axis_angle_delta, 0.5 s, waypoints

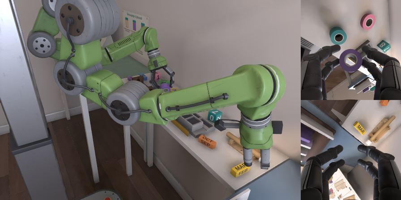R 394 -510 176, 40 6 -92, 67 67 33, 30, tips 18 -24 146, 18 22 146, -18 22 146, -18 -22 146. L 481 53 117, 15 -42 -90, 76 -54 37, 45, tips 18 30 146, 18 -30 146, -18 -31 147, -18 31 147. Base. Camera -67 -750 586, 44 75 -49, 87 -50 1

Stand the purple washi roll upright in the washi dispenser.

right position: 3.6 0.1 -2.0; rotation: -0.41 0.06 0.91 34.9; gripper: 3.1; index: 0.0 0.1 0.0; middle: 0.0 0.1 0.0; ring: 0.0 -0.1 0.0
left position: -0.2 14.8 -0.4; rotation: -0.25 0.62 0.74 34.8; gripper: 4.5; thumb: 0.0 0.0 0.0; index: 0.0 0.0 0.0; middle: 0.0 1.1 -0.3; ring: 0.0 -1.0 -0.2
base: 0.0 0.0 0.0
